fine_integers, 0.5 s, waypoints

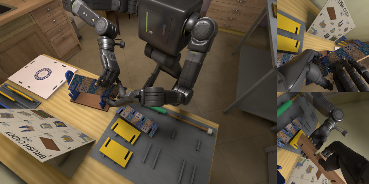R 479 36 281, 69 -6 -72, 9 100 0, 2, tips 17 38 123, 20 57 126, 4 53 125, -12 49 121, -28 51 109. L 463 48 234, -15 -99 -7, -70 5 71, 96, tips 15 12 123, 21 -105 124, 4 -106 126, -13 -107 122, -27 -102 104. Base. Camera 637 382 720, -42 -39 -82, -67 74 -1
47914,3583,28093,1024,23696,-376,195,1690,3818,12319,2009,5704,12598,435,5321,12478,-1242,4896,12082,-2782,5132,10885,46315,4838,23409,14887,-7441,4835,9600,1512,1187,12306,2102,-10533,12435,373,-10601,12565,-1302,-10708,12165,-2741,-10164,10372,0,0,0

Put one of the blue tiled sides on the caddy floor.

47906,3534,28132,1027,23686,-374,0,2060,7524,10215,1936,3095,11285,487,4240,11851,-1111,4482,11888,-2774,5128,10886,46715,7618,23632,14890,-7437,4832,9600,1521,1098,12297,2102,-10424,12438,373,-10505,12566,-1202,-10621,12164,-2844,-10419,10206,10,-3,0
